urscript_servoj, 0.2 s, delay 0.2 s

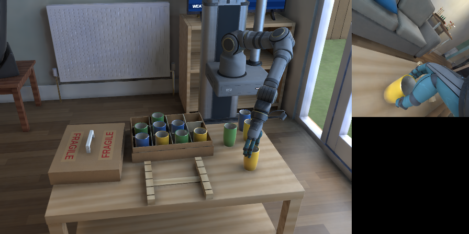R joints -40 71 -60 87 58 26 14, 605 -64 535, 0 0 -100, 73 -68 0, 60, tips 12 3 105, 17 76 106, 3 75 106. Torso joints 265. Base. Camera 1572 -478 1256, -86 11 -49, 12 99 0
servoj([-0.6975, 1.2451, -1.0415, 1.5162, 1.0110, 0.4567, 0.2432])
rq_move(67)
set_thumb([0.012, 0.003, 0.105])
set_index([0.017, 0.076, 0.106])
set_middle([0.003, 0.075, 0.106])
set_torso([0.265])
set_base([0.000, 0.000, 0.0000])

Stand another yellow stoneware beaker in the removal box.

servoj([-0.6925, 1.2514, -1.0345, 1.5131, 1.0149, 0.4489, 0.2428])
rq_move(102)
set_thumb([0.013, 0.008, 0.105])
set_index([0.017, 0.071, 0.106])
set_middle([0.003, 0.066, 0.106])
set_base([0.000, 0.000, -0.0001])
